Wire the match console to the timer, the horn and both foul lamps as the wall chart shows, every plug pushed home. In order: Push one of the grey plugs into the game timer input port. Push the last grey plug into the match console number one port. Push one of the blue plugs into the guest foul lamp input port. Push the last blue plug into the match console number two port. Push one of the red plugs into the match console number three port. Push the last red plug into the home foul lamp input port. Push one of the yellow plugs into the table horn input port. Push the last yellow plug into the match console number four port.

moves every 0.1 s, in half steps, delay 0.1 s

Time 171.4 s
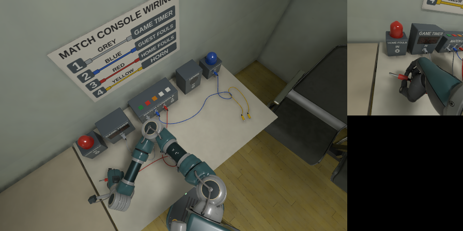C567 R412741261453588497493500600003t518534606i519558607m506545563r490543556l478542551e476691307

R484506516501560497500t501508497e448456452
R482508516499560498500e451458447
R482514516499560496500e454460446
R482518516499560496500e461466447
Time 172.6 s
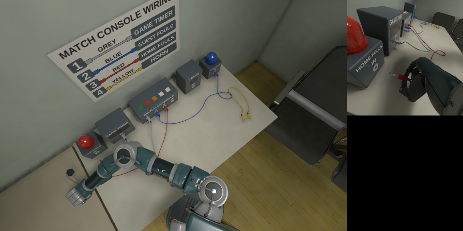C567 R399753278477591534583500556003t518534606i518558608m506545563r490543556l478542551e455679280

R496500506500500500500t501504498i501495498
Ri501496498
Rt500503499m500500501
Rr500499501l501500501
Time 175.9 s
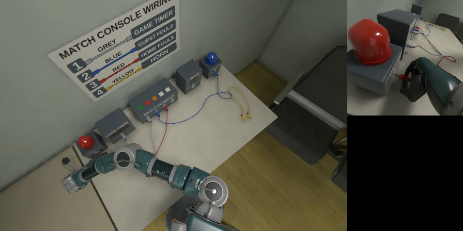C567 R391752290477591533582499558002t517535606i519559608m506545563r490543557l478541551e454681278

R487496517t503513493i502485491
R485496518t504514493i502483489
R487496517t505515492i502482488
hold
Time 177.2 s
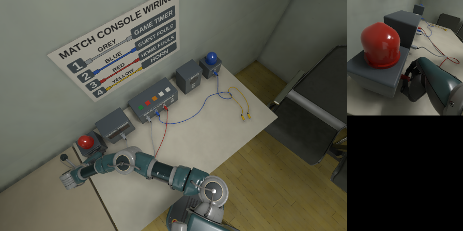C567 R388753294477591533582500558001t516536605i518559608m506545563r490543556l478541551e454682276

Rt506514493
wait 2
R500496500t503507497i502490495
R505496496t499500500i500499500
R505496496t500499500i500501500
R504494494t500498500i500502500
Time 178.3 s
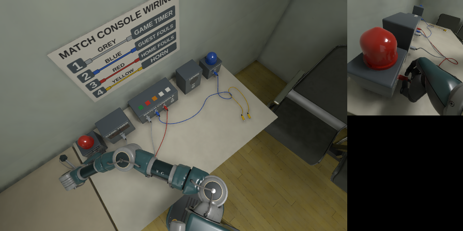C567 R389750292476591534581500558005t516533606i518562609m506545563r490543556l478541551e454680278

R539454483505516503500t501496500i500503499m500498507r500497504l500499503
R561456482509528503500m500498508r500497504l501498505
R582466485514542504500t501499500m500500506r500498504l500499503
R596480489516552505500l500500503
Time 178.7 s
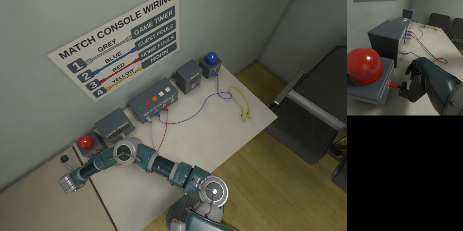C567 R398741289479589540588499547011t517528606i518566607m506543571r490540561l478540556e456674283

R603488493515558506500r500500502l500500502
R604490497512560504500m500500501r500500502
R604492497509560501500r500500502l501500501
R604494497506560500500l501500501
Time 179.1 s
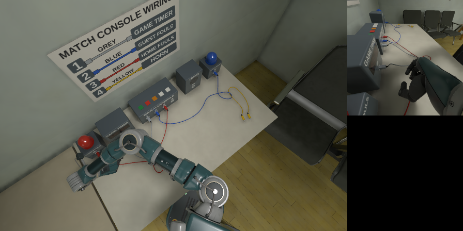C567 R419739289495584554600500510012t517528606i518566607m506544574r490539564l478540558e461672292

R606500496504560499500r500501501
R608502500500562500500r500501501l500499501
R608504500498562501500
R608504500496562501500
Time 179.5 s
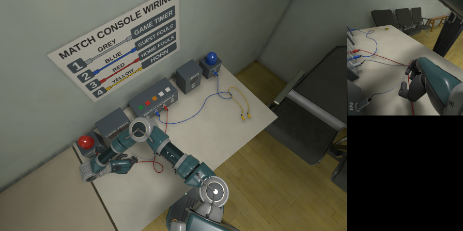C567 R441739289516583553595501469012t517528606i518566607m506544574r490540566l479539560e470671304

R601506498494558502500
R595506500493554504500
R580506501493546504500
R568506501494540502500
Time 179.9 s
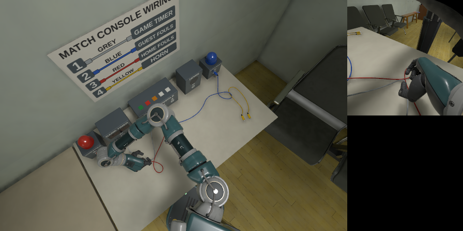C567 R461740289532586540577501436012t517528606i518566607m506544574r490540566l479539560e487672318

R550504498496530501500
R537502498496522501500
R520500497
Re486430490
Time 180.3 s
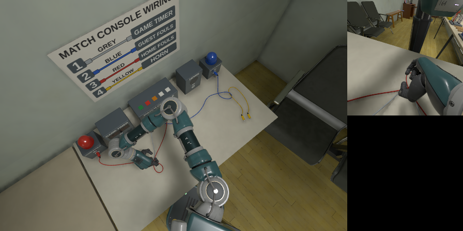C567 R470741289538587531563500423012t517528606i518566607m506544574r490540566l479539560e500673325

R501500497
hold
hold
Re477428487
hold
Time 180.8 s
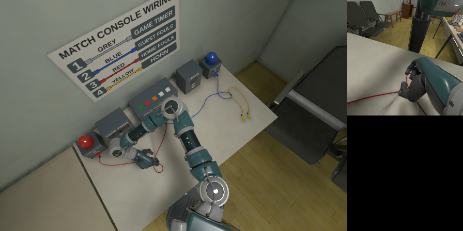C567 R471741289538587531563500423012t517528606i518566607m506544574r490540566l479539560e501673325

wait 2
B498496496
B496490491
B492482483
B489474477
B485467470
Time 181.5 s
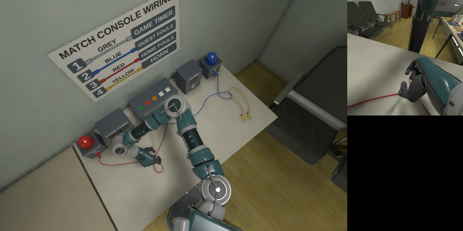C567 R475741293539587530562500421012t517528606i518566607m506544574r490540566l479539560e506673328

B483461465
B480456460
B478452456
B476448452
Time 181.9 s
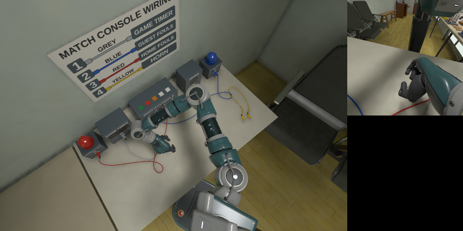C567 R496741309541587526554500416012t517528606i518566607m506544574r490540566l479539560e530673341

B474446450
B473444448
B473444448
B474444448
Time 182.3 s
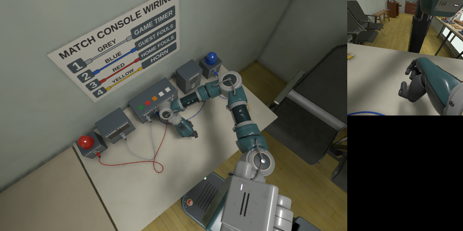C567 R529741328544587520542500409012t517528606i518566607m506544574r490540566l479539560e567673356

B475446450
B476448452
B477452456
B480456460
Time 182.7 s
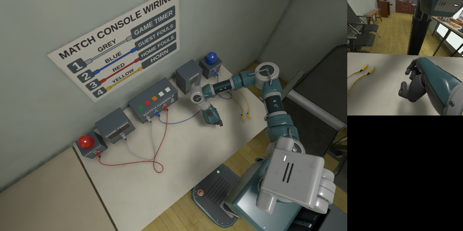C567 R565741344547587513528500404012t517528606i518566607m506544574r490540566l479539560e607673365

B482462465
B486468470
B489474477
B492481483
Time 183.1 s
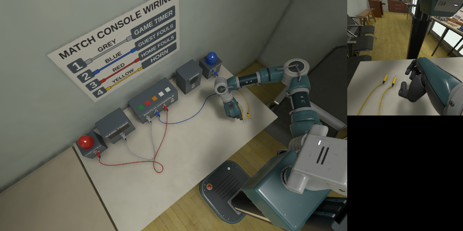C567 R595741351548587508518500402012t517528606i518566607m506544574r490540566l479539560e640673368

B495489490
hold
hold
hold
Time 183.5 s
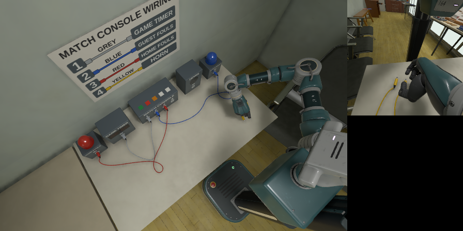C567 R602741353548587507515500401012t517528606i518566607m506544574r490540566l479539560e646673369

hold
hold
hold
hold
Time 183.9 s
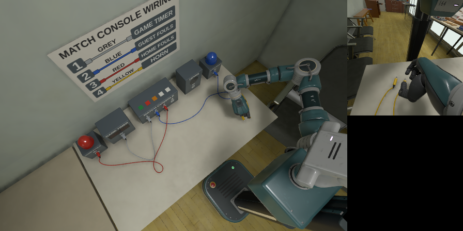C567 R601741353548587507515500401012t517528606i518566607m506544574r490540566l479539560e646673368

hold
R503500501500510500500
R504500505499520498500
R508500510501534496500
R509500514501544496500
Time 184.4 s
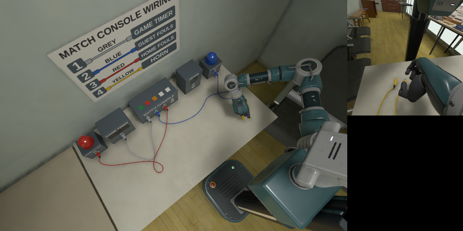C567 R602741354549587502506499400012t517528606i518566607m506544574r490540566l479539560e648673368

R512502517501554496500
R515502518501560496500
R515504520501562496500
R515504518499562496500
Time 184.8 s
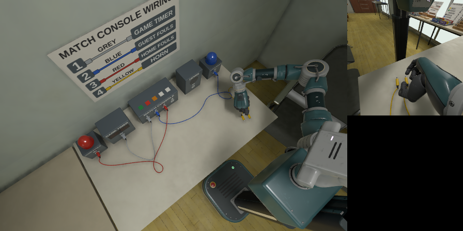C567 R605741357550585483468500405012t517528606i518566607m506544574r490540566l479539560e658674366

R516506518499560496500
R516508518499562496500
R517510520499562498500
R517514520499562498500
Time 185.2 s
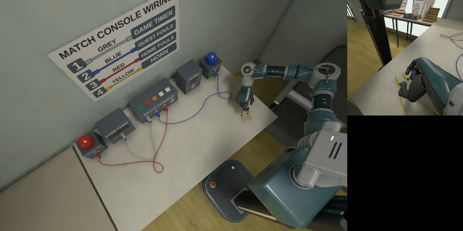C567 R607743360540584462431500427012t517528606i518566607m506544574r490540566l479539560e670676361

R518516517500558500500
R517518513500554500500
R515516512500548500500
R511514509499540498500
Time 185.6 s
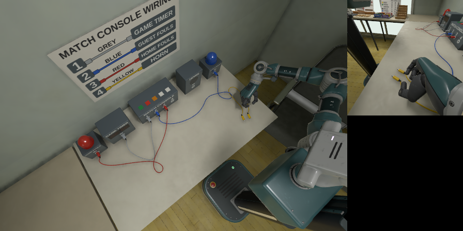C567 R610746363524583450410500456012t517528606i518566607m506544574r490540566l479539560e679677356

R508512506500530500500
R505508503500520500500
R503504501500512500500
R500500500502504499500
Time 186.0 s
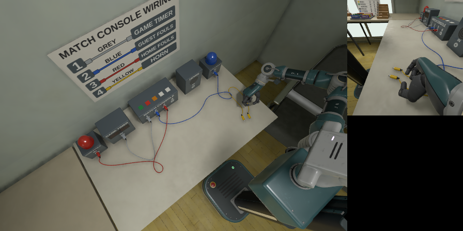C567 R611748365512583445402500478012t517528606i518566607m506544574r490540566l479539560e685677352

hold
hold
R499508484505500503500
R496516470511500503500
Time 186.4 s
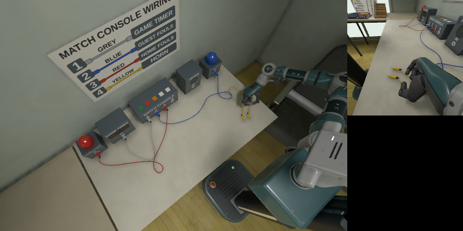C567 R611748365512583445402500479012t517528606i518566607m506544574r490540566l479539560e685677352

R497526453516498503500
R496532449520498504500
R499538454516498505500
R503538465511500503500
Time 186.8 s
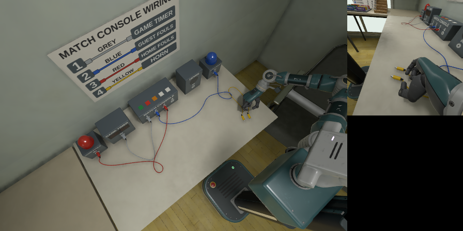C567 R611754358511588454402500478012t517528606i518566607m506544574r490540566l479539560e689677349

R508534480
R510526492
R508514499503500501500
hold
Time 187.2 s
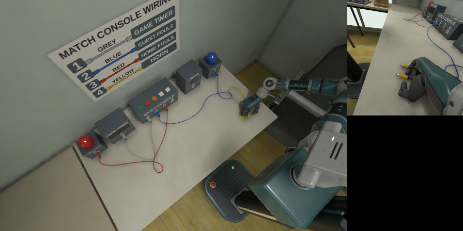C567 R612761354510590458402500478012t517528606i518566607m506544574r490540566l479539560e691678347

hold
hold
hold
hold
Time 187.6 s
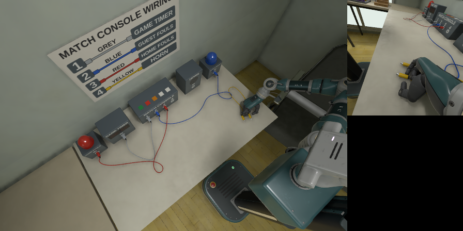C567 R612761354509591459402500478012t517528606i518566607m506544574r490540566l479539560e691678347

hold
R499500498
R499502498t500503500i500498500
Rt500505500i500495500
hold
Ri501495500
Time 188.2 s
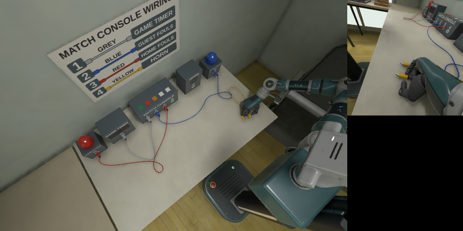C567 R612762354509591459402500478008t517531606i518564608m506544574r490540566l479539560e691678347

R499502496i501495500
R499504496t500502500i501495500
Rt500502500i500495500
Rt500500499i500499500
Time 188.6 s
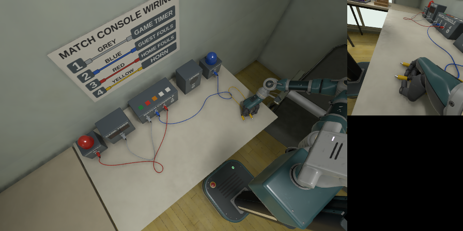C567 R612762354509591459402500478003t518533606i519558608m506544574r490540566l479539560e691678347

R501504497t500503498i500496498m500500498r500500499l500501498
Rt500506497i501494497m500500497r500500497l501500497
Rm500500497l501500497
R501504497m500500497r500500497l501501497
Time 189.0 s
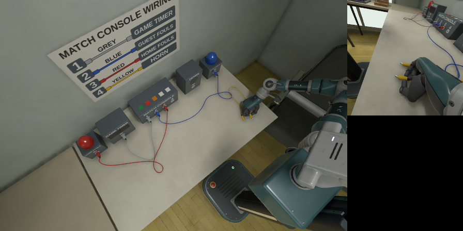C567 R612762354509591459403500478001t518534605i519557607m506544572r490540564l479539558e691678347

Rm500500497r500500497l501500497
Rt500505498m500500497r500500497l500500498
Rm500500497r500500497l500500498
hold
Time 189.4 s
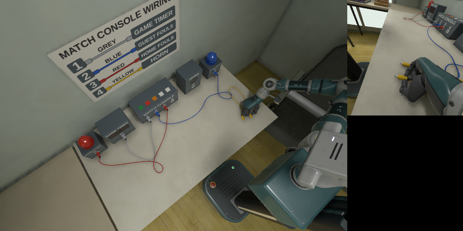C567 R612762354509591459402500478001t518534606i519556607m506544568r491540560l479539554e691678347

Rm500500497r499501497l500501498
hold
R501494497t500508497i501492497m500501497
R499474498499498498500t501508496i502492496r500501499l500501499
R490454501497488499500t501508496i502492496
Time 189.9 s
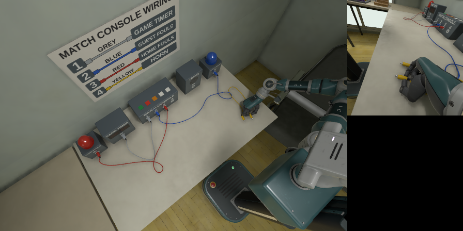C567 R612761354509591459403500478001t518534606i519556608m506545563r490541557l479541552e691678347

R478444503497472499500t501505498i501495498r500502499l500501499
R465446508495456497500t500504498
R457452510494444496500
R453458509494440496500
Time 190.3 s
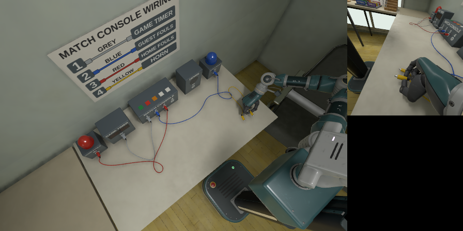C567 R609752355517590460408500462001t518534606i519556608m506545563r490543556l478542551e686677351

R454462509494438496500t500506498
R454464509494438496500t500504498
R454470509494438496500e392494544
R456476506496438495500i500496498e391492539
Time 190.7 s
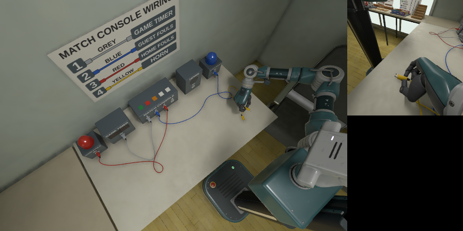C567 R600744358535588468432500427001t518534606i519556608m506545563r490543556l478542551e667678362

R456482506498438494500
R458486506498438494500
R456486506499438496500
R458490506499438496500
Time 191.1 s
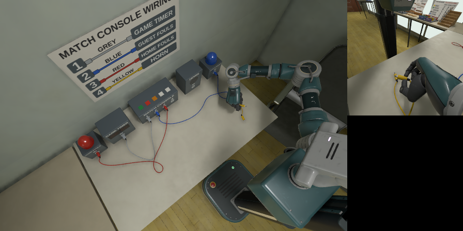C567 R592740361549586484469500405001t518534606i518556608m506545563r490543556l478542551e646676369

R458492506499438498500l500500501e399484502
R458494506499440498500m500500501
R460496505500440500500
R461502504500438500500
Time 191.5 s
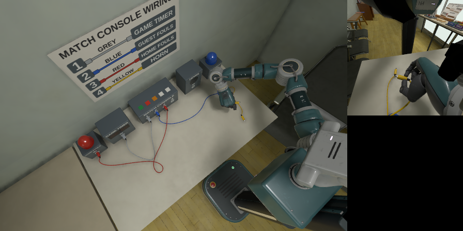C567 R584738363552585506512500401001t518534606i519556608m506545563r490543556l478542551e626674369

R462498506500438500500
R461498504498438501500
R462500506499438503500
R462502506497438503500
